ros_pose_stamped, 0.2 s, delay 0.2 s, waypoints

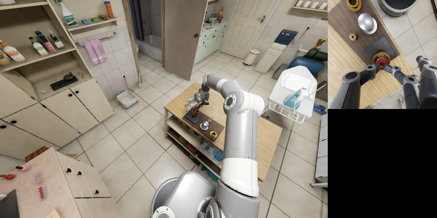R 679 343 183, -4 4 -100, -71 71 6, 7, tips 0 -17 175, 30 98 175, 0 14 177, -30 94 176. Base. Camera 0 202 941, 49 37 -78, 60 -80 0
pose: {position: {x: 0.6794, y: 0.3426, z: 0.1832}, orientation: {x: 0.382, y: -0.924, z: -0.026, w: 0.011}}
gripper: {position: 0.0074}
thumb: {thumb_x: 0.0000, thumb_y: -0.0168, thumb_z: 0.1755}
index: {index_x: 0.0303, index_y: 0.0985, index_z: 0.1752}
middle: {middle_x: 0.0000, middle_y: 0.0139, middle_z: 0.1774}
ring: {ring_x: -0.0303, ring_y: 0.0944, ring_z: 0.1759}
base: {forward: 0.0000, left: 0.0000, turn_left: 0.000}

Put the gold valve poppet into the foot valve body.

pose: {position: {x: 0.6795, y: 0.3426, z: 0.1694}, orientation: {x: 0.382, y: -0.924, z: -0.026, w: 0.011}}
gripper: {position: 0.0000}
thumb: {thumb_x: 0.0000, thumb_y: -0.0097, thumb_z: 0.1729}
index: {index_x: 0.0303, index_y: 0.0981, index_z: 0.1754}
middle: {middle_x: 0.0000, middle_y: 0.0038, middle_z: 0.1730}
ring: {ring_x: -0.0303, ring_y: 0.0944, ring_z: 0.1758}
base: {forward: 0.0002, left: 0.0000, turn_left: 0.001}
